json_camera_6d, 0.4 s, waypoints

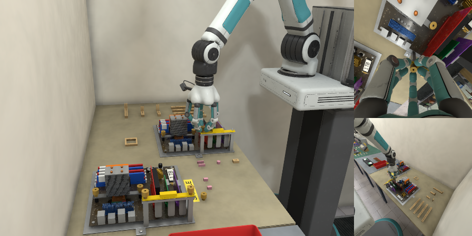R 87 28 1061, -1 93 37, 98 9 -19, 23, tips 0 -20 147, 18 -6 146, 11 15 146, -12 16 146, -19 -6 147. Base. Camera 1332, 1 -93 -38
{"arm": {"position": [0.087, 0.028, 1.061], "rotation": [0.210, -0.364, 0.908, 0.978, 0.090, -0.190], "gripper": 0.023, "thumb": [0.000, -0.020, 0.147], "index": [0.018, -0.006, 0.146], "middle": [0.011, 0.015, 0.146], "ring": [-0.012, 0.016, 0.146], "little": [-0.019, -0.006, 0.147]}, "base": [0.000, 0.000, 0.000]}

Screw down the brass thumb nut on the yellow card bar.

{"arm": {"position": [0.086, 0.028, 1.061], "rotation": [-0.294, -0.363, 0.884, 0.956, -0.101, 0.276], "gripper": 0.013, "thumb": [0.000, -0.014, 0.147], "index": [0.014, -0.005, 0.146], "middle": [0.008, 0.011, 0.146], "ring": [-0.009, 0.012, 0.146], "little": [-0.014, -0.004, 0.147]}, "base": [0.000, 0.000, 0.000]}
